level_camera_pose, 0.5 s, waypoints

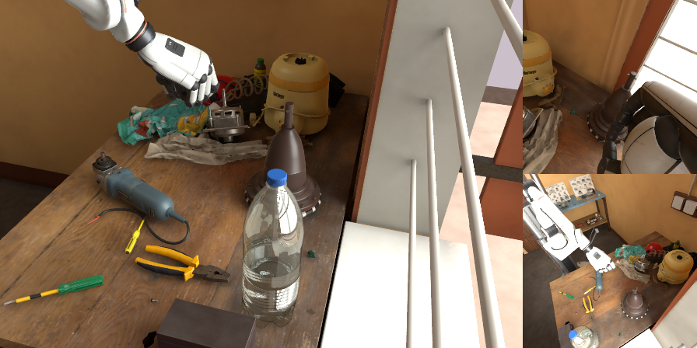R -146 495 1015, 1 95 30, 100 1 -8, 0, tips 24 55 154, 27 76 156, 10 63 92, -14 60 82, -31 58 74. Base. Camera 1511, 2 56 83, 100 -3 0
R464624504501595530600501492000t500500500i500500500m500500500r500500500l500500500 B500500500

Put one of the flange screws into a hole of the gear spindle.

R459621502503598520596502472000t500503499i501497498r500500501 B499499500
